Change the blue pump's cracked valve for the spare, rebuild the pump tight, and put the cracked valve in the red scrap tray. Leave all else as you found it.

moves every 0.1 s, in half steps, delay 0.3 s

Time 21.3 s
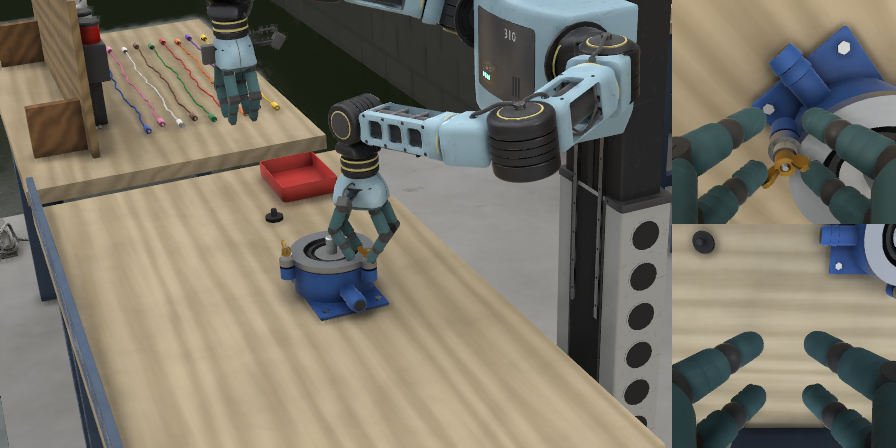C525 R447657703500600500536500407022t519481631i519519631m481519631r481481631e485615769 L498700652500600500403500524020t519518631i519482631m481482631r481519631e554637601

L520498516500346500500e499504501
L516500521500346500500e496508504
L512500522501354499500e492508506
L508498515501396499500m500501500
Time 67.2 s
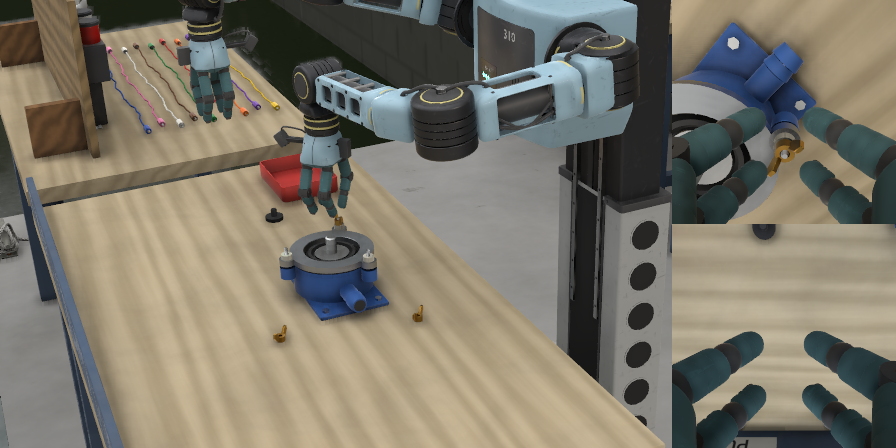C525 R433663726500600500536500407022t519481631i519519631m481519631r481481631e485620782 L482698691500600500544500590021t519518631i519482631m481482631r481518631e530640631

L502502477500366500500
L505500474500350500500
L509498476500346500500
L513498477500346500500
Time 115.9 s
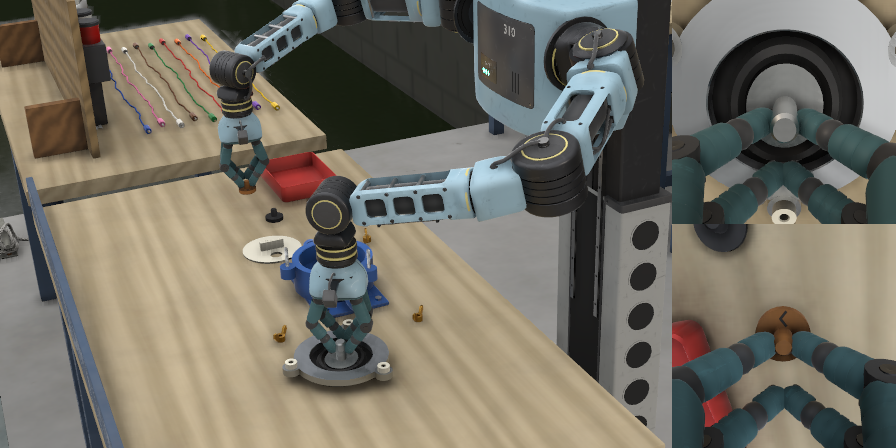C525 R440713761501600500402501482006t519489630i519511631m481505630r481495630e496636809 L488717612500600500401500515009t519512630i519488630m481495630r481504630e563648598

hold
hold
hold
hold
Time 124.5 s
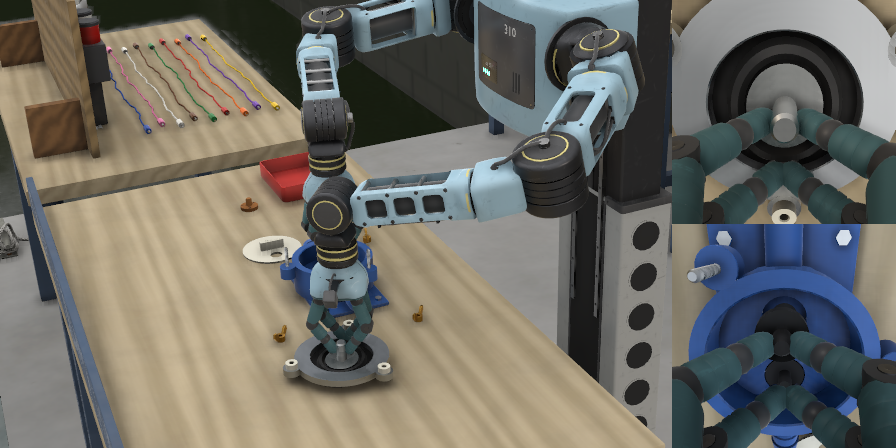C525 R485706667500600501407500464006t519488630i519510631m481506630r481496631e487638743 L488717612500600500401500515009t519512630i519488630m481495630r481504630e563648598

R500504503
hold
hold
hold
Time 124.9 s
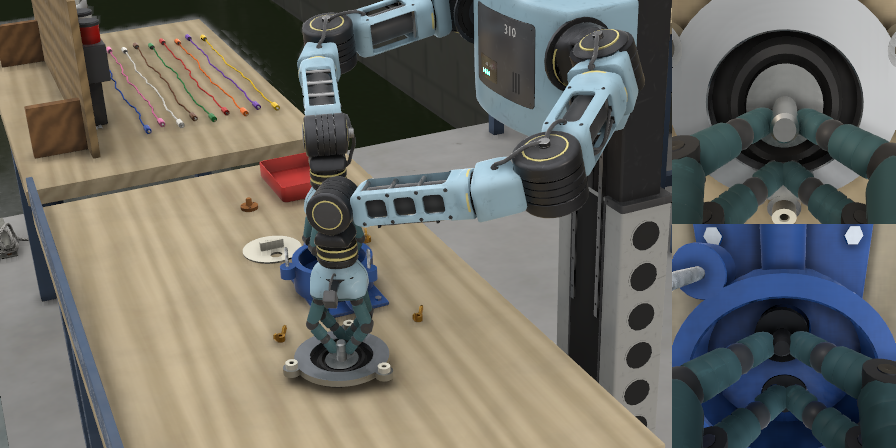C525 R484711667500600501407500464006t519488630i519510631m481506630r481496631e487641742 L488717612500600500401500515009t519512630i519488630m481495630r481504630e563648598

hold
hold
R502498504
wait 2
R500502506497498500500
R500504506
R500508506
R502508504
R500510503
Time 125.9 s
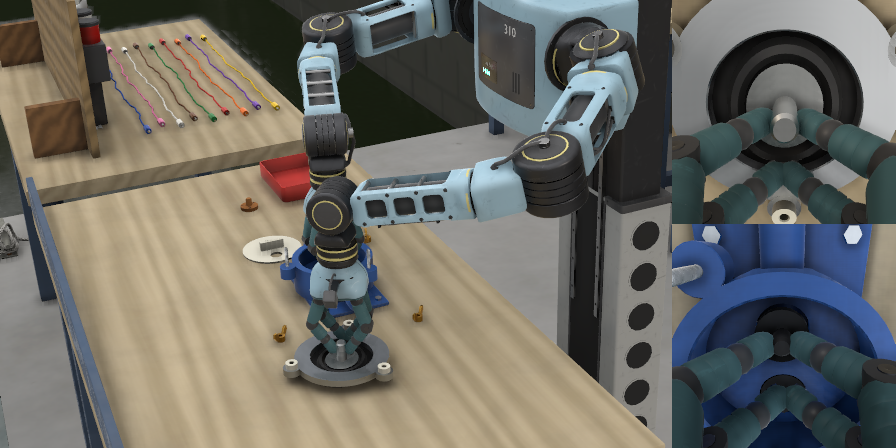C525 R484712667500600500407499464006t519488630i519510631m481506630r481496631e487641743 L488717612500600500401500515009t519512630i519488630m481495630r481504630e563648598

R501510501
R503510503
R503510503
hold
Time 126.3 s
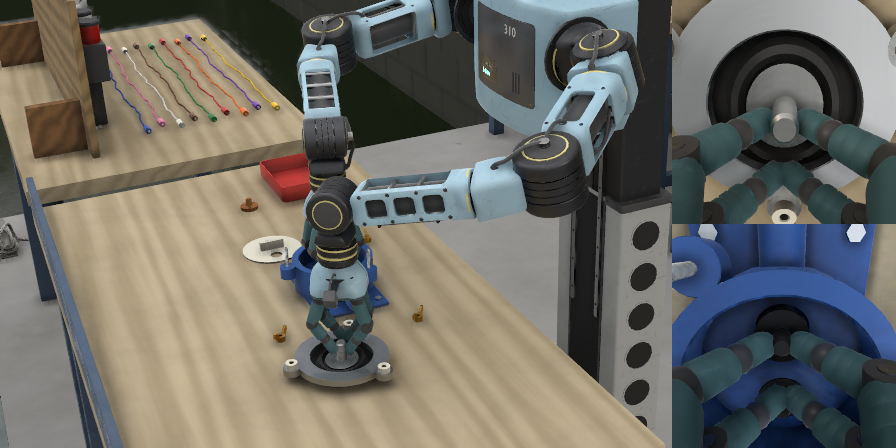C525 R484713668500600500407499464006t519488630i519510631m481506630r481496631e487642743 L488717612500600500401500515009t519512630i519488630m481495630r481504630e563648598

hold
hold
Rt500508497i500485493m500487493r500514493
R500498503501500499500t500503499i500495498m500495498r500505498
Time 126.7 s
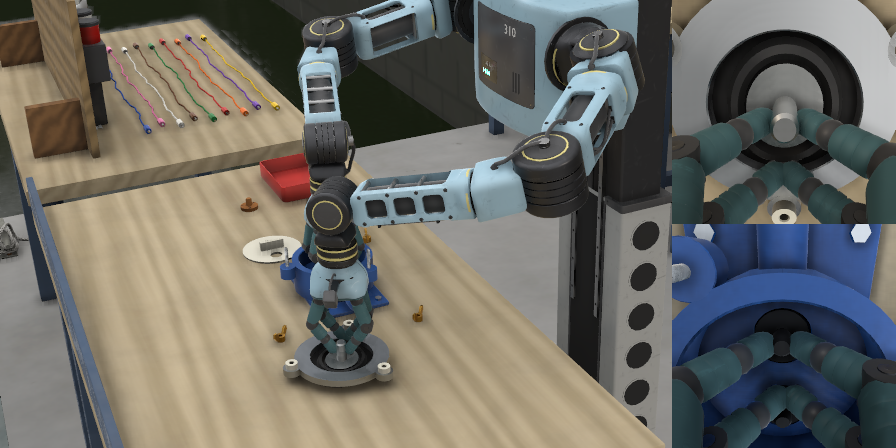C525 R484715667500600499407499463006t519488630i519510631m481506630r481496631e488642743 L488717612500600500401500515009t519512630i519488630m481495630r481504630e563648598

Rt500499500i500501500m500501500r500499500
R502496504t500497500i500503500m500503500r500497500
R503484503t500495500i500505500m500505500r500495500
R503468503t500494500i500506500m500508500r500489500
R501444501t500496500
R499424507500506500500t500501500m500505500
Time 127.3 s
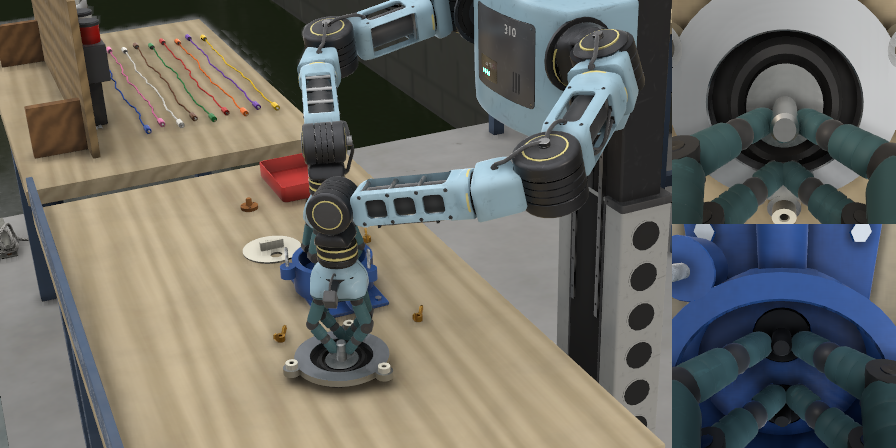C525 R484715668500600500407500463011t519485631i519512631m481509631r481493631e488643742 L488717612500600500401500515009t519512630i519488630m481495630r481504630e563648598

R485410525500532500500t500502500m500503500
R470408549500564500500
R447430579500592500500
R430458604500606500500
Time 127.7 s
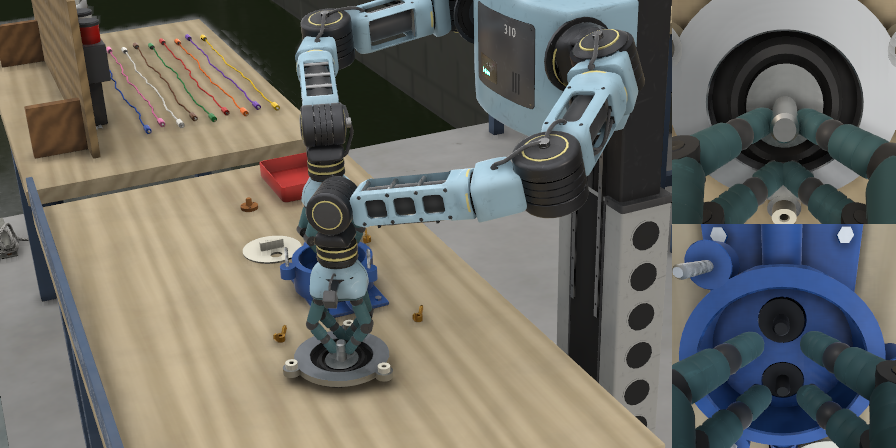C525 R484703668500600500405500468019t519482631i519518631m481516631r481483631e486637745 L488717612500600500401500515009t519512630i519488630m481495630r481504630e563648598

R416484621500614500500
R415496626501614499500e491490604
R418502623501612499500
R424510613501606499500
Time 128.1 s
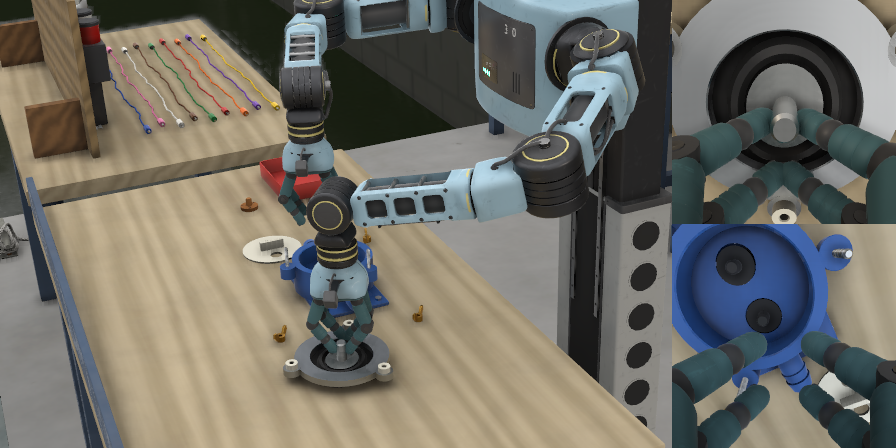C525 R475694681500600499401500516019t519483631i519518631m481517631r481483631e483633755 L488717612500600500401500515009t519512630i519488630m481495630r481504630e563648598

R436528594501594501500
R453548571501582501500
R472558545501566501500
R487560526501550501500
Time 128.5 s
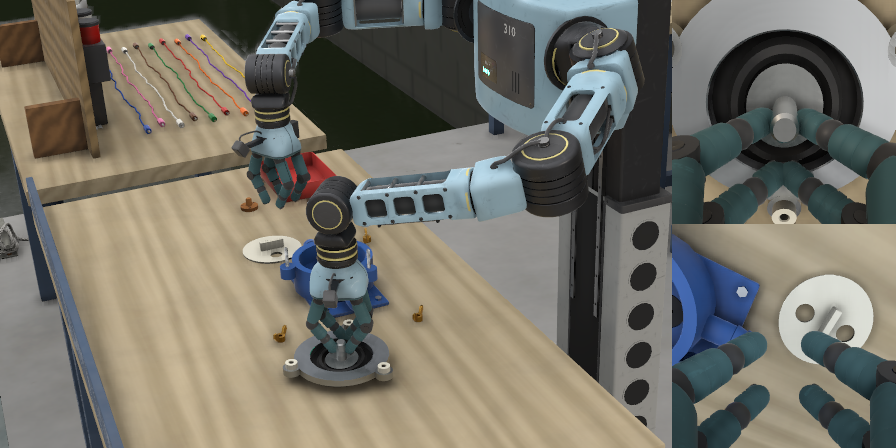C525 R460695700501600499431501573019t519483631i519518631m481517631r481483631e482632772 L488717612500600500401500515009t519512630i519488630m481495630r481504630e563648598

R496550510501530501500
R500536506
R501520501
hold
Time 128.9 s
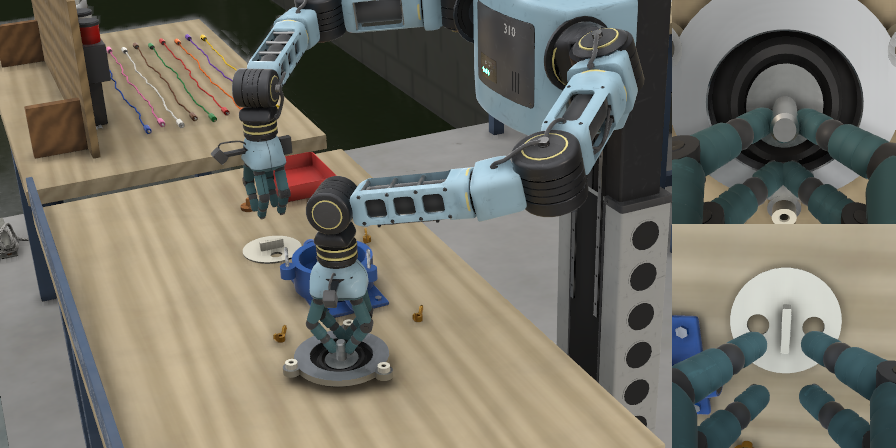C525 R455705708500600500463500593019t519483631i519518631m481517631r481483631e483635778 L488717612500600500401500515009t519512630i519488630m481495630r481504630e563648598

hold
hold
hold
hold
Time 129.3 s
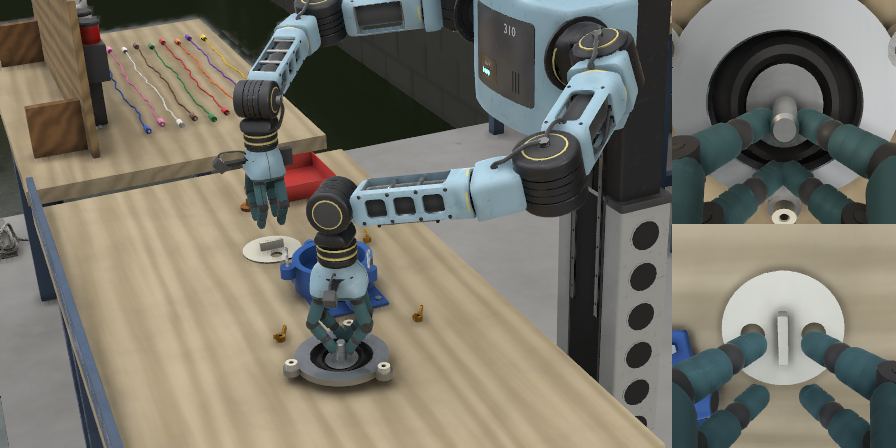C525 R455709708500600500466500594019t519483631i519518631m481517631r481483631e483637778 L488717612500600500401500515009t519512630i519488630m481495630r481504630e563648598

R504498501
hold
hold
R501498501
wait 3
R503508503
R503520503499500499500
R503536503 Li500535474
R501546501
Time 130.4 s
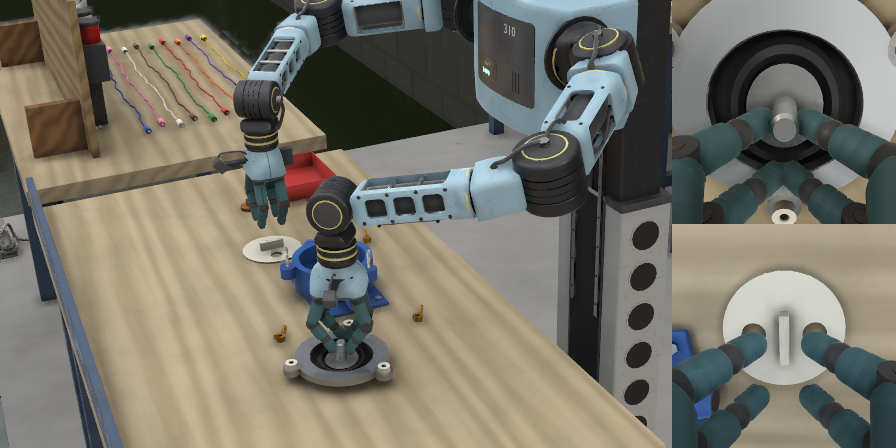C525 R455709708500600500466500594019t519483631i519518631m481517631r481483631e483637778 L488717612500600500401500515009t519512630i519488630m481495630r481504630e563648598

R501548501
R501544501
R503534503
R504524501
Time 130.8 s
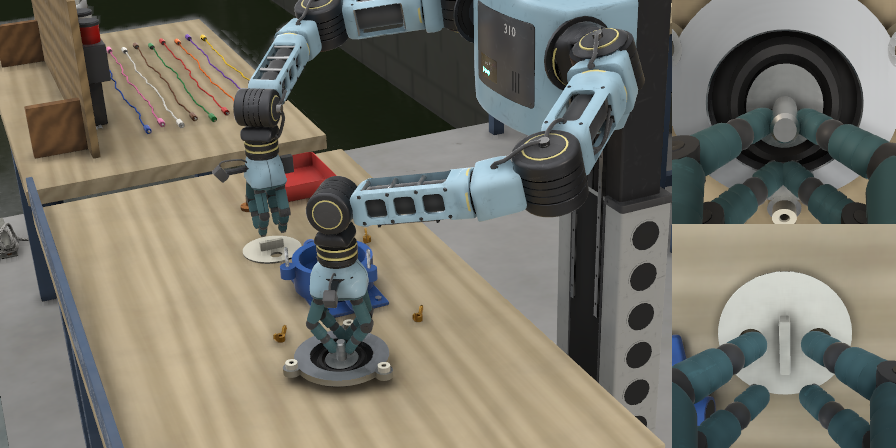C525 R455715708501600500466500594019t519483631i519518631m481517631r481483631e483641777 L488717612500600500401500515008t519513630i519488630m481495630r481504630e563648598

R504514501
hold
hold
hold
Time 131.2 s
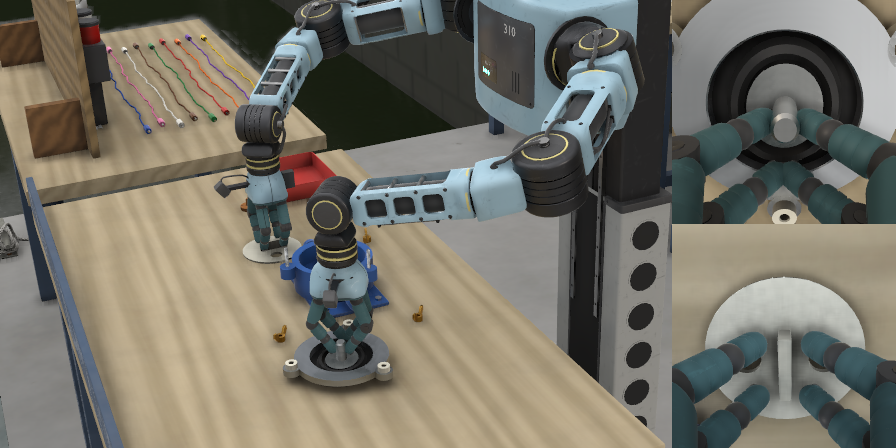C525 R455721708501600500466500594019t519483631i519518631m481517631r481483631e484643776 L488717612500600500401500515008t519513630i519488630m481495630r481504630e563648598

Rt500504500i500495500m500495500r500505500
hold
Rt500504500i500495500r500505500
Rt500504500i500495500m500495500r500505500
Rt500504500i500495500m500495500r500505500
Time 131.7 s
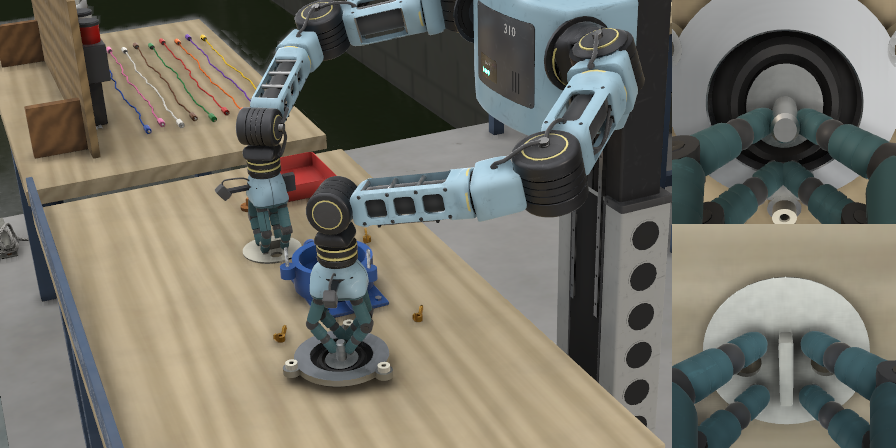C525 R455721708501600500466500594015t519485631i519516631m481515631r481485631e484643776 L488717612500600500401500515008t519513630i519488630m481495630r481504630e563648598

Rt500504500i500495500m500495500r500505500
Rt500501500i500499499m500499499r500502499
Rt500505498i500491496m500491496r500510496
Rt500510495i500482491m500482491r500518491
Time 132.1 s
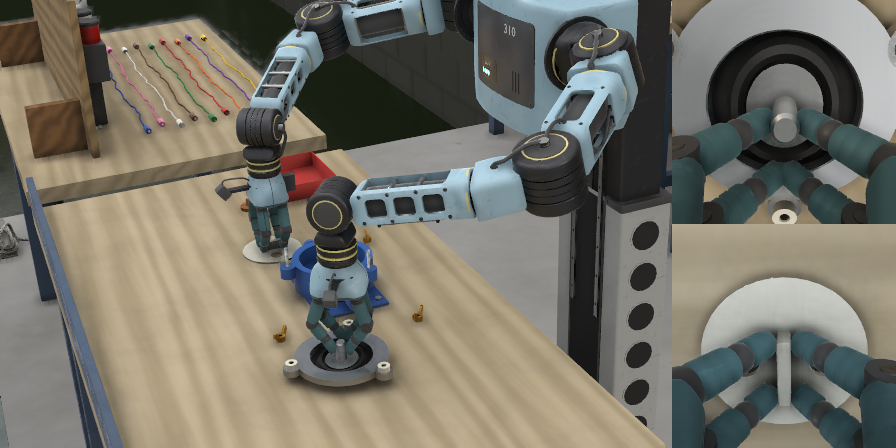C525 R455721708501600500466501594006t519489631i519511631m481511631r481489631e484643776 L488717612500600500401500515008t519513630i519488630m481495630r481504630e563648598

Rt500514493i500478488m500477488r500523488
hold
hold
R501496501500500503500r500521488
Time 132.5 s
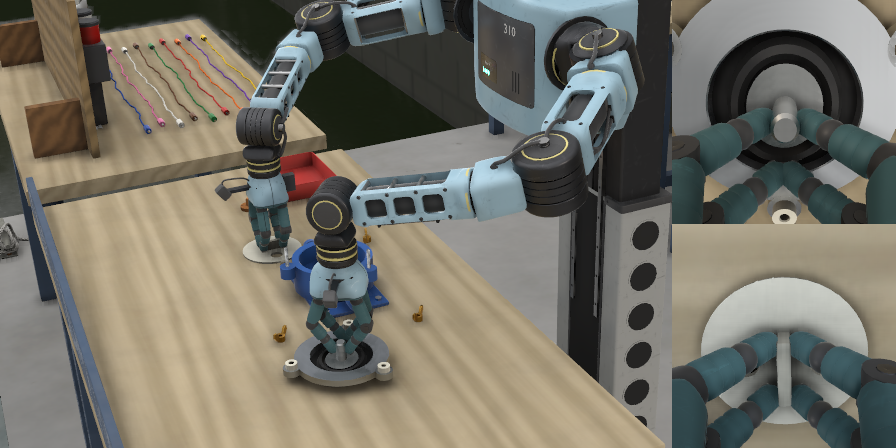C525 R455721708501600500466500594002t519491630i519509631m481510631r481491631e484643776 L488717612500600500401500515008t519513630i519488630m481495630r481504630e563648598

R501486501t500512494
R501474501
R503454503
R503438503
R504418498
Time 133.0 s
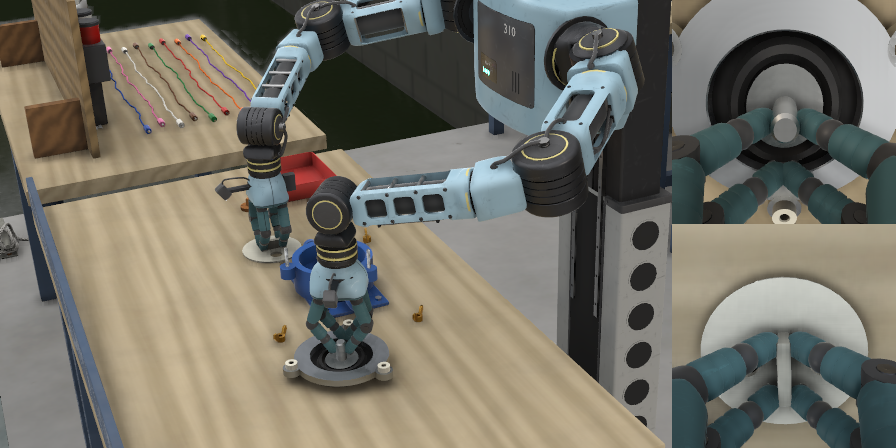C525 R455720708499600500466500594002t519491630i519509631m481510631r481491631e484642776 L488717612500600500401500515008t519513630i519488630m481495630r481504630e563648598

R508402494
R519388480
R534386461501498499500e495450473 Le496498502
R554410430e493458444
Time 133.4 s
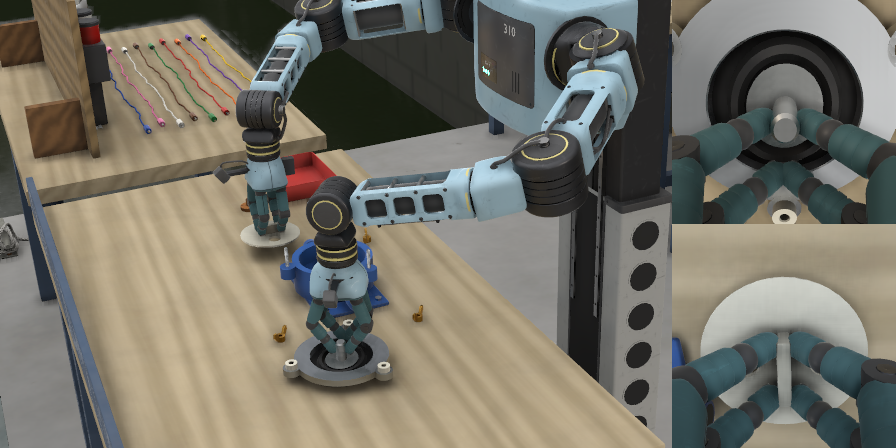C525 R455712708499600500466500594002t519491630i519509630m481510631r481491631e483639778 L488717612500600500401500515008t519513630i519488630m481495630r481504630e563648598

R573444404
R587474387
R591490383
R590500387
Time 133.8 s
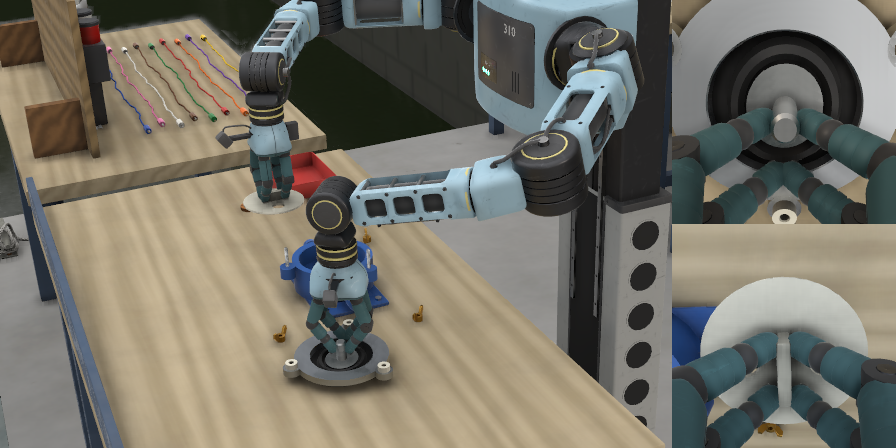C525 R460694702499600500466500594002t519491630i519509630m481510631r481491631e483631775 L488717612500600500401500515008t519513630i519488630m481495630r481504630e563648598

R582508396
R567528417497498500500
R549546442
R529558469
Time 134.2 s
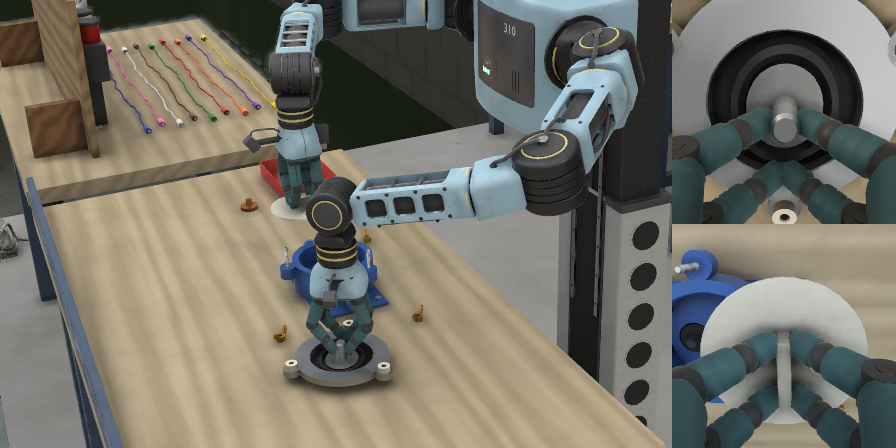C525 R476691680500600501466499594002t519491630i519509630m481510631r481491631e484630754 L488717612500600500401500515008t519513630i519488630m481495630r481504630e562648598

R514560488
R504550498
R501536501
R502520504
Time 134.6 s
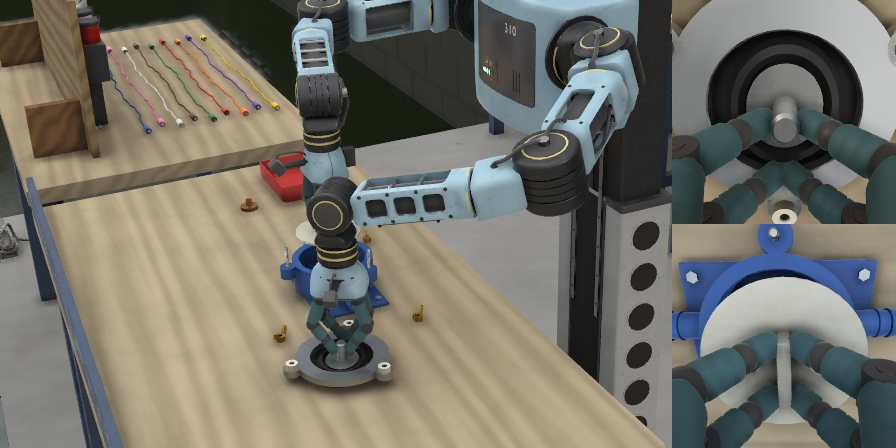C525 R484698670500600500465500594002t519491630i519509630m481510631r481491631e486635746 L488717611500600500401500515008t519513630i519488630m481495630r481504630e562648598

R502508504
hold
hold
hold
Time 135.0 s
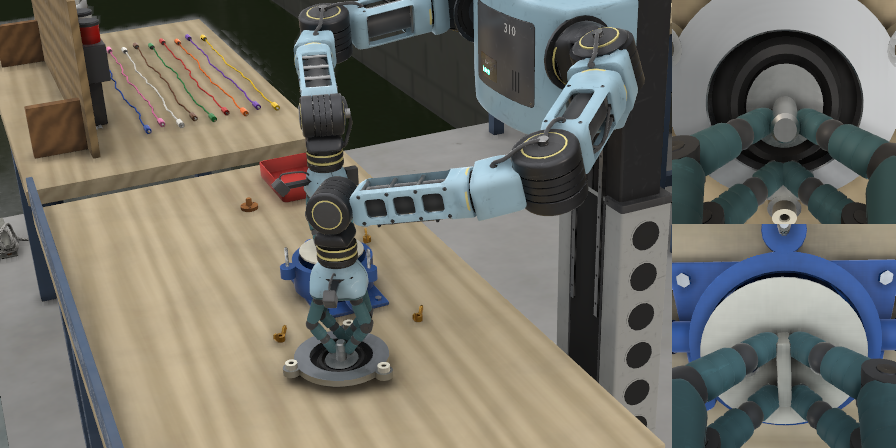C525 R484705669500600500465500594002t519491630i519509630m481510631r481491631e486637745 L488717612500600500401500515008t519513630i519488630m481495630r481504630e562648598

hold
R502498504
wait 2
R502502504500502500500
R503508506
R503516506501504499500
R503522503
R503526503
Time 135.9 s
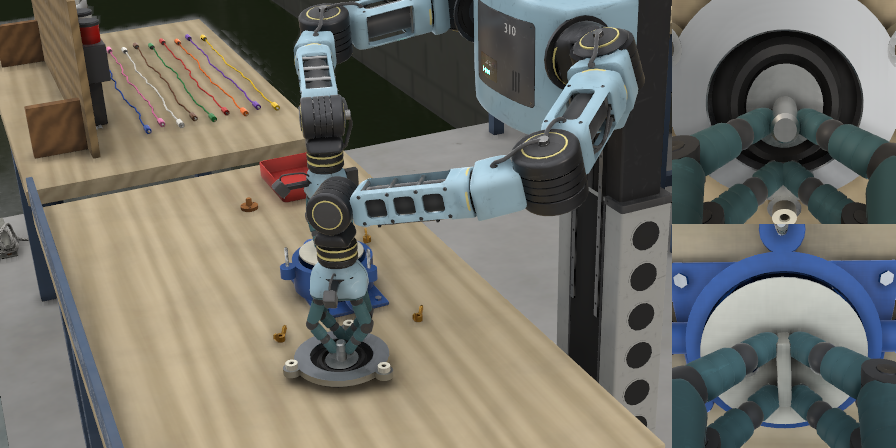C525 R484705669500600500465500594002t519491630i519509630m481510631r481491631e486637746 L488717612500600500401500515008t519513630i519488630m481495630r481504630e562648598

R503528503
R502528504499500501500
R502524504
R502518504
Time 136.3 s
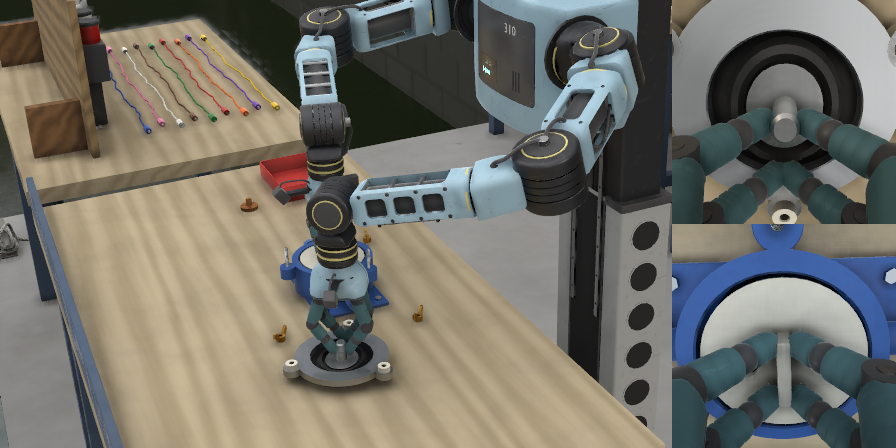C525 R484709670500600501467500594002t519491630i519509630m481510631r481491631e486639745 L488717612500600500401500515008t519513630i519488630m481495630r481504630e562648598

R503512503
R501506501
hold
hold
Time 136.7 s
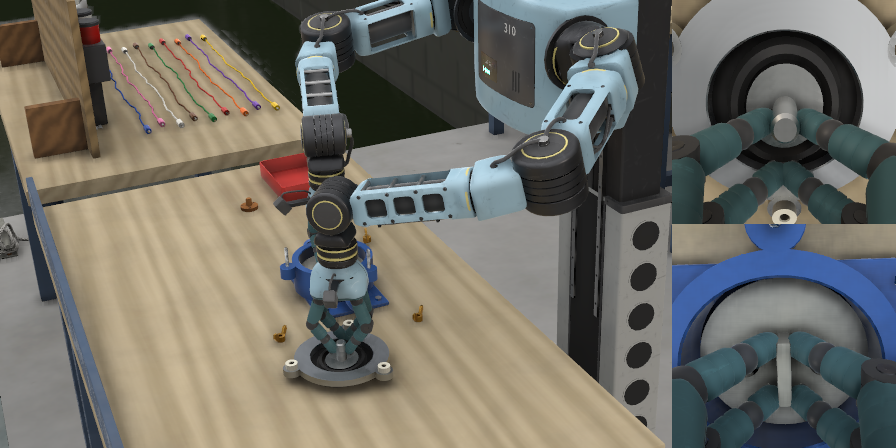C525 R484713670500600500466500594002t519491630i519509630m481510631r481491631e487641745 L488717612500600500401500515008t519513630i519488630m481495630r481504630e562648598

hold
Rt500506498i500490496m500488495r500511495
Rt500499500i500501500m500500499r500501500 L501494501
Rt500498500i500502500m500502500r500498500 L501484501
R502496504t500496500i500504500m500504500r500496500 L503472503
R502484504t500495500i500505500m500505500r500493500 L502456504
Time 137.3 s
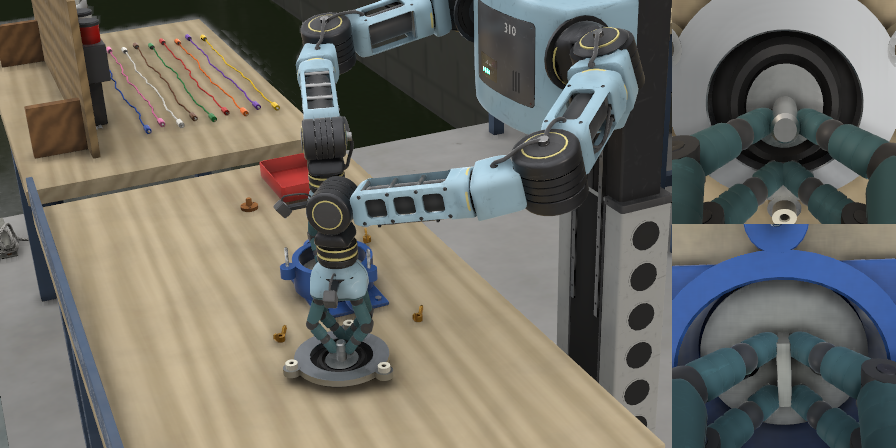C525 R484714670500600500466500594003t519490630i519509631m481510631r481491631e487641745 L488717612500600500401500515008t519513630i519488630m481495630r481504630e562648598

R502468504t500495500i500505500m500505500r500493500 L502442504
R503444503r500496500 L500426508
R500424508 L500412511
R490412531t500500501 L501398523
